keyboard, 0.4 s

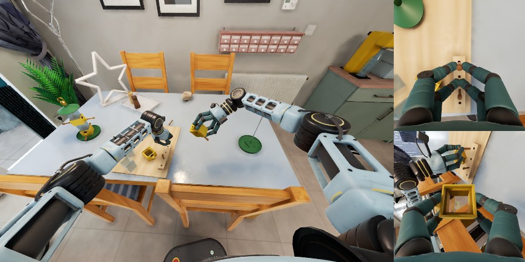R 19 439 436, -76 57 -31, 57 82 10, 51, tips 19 -35 131, 19 32 130, -19 32 130, -19 -35 131. L -181 576 476, 4 96 28, 99 0 -15, 5, tips 18 11 130, 19 -11 131, -19 -5 131, -19 6 131. Base. Head -11 46. Camera 681, 0 72 69, 100 0 0

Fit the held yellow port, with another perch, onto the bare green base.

R> x15 L> r16 x5
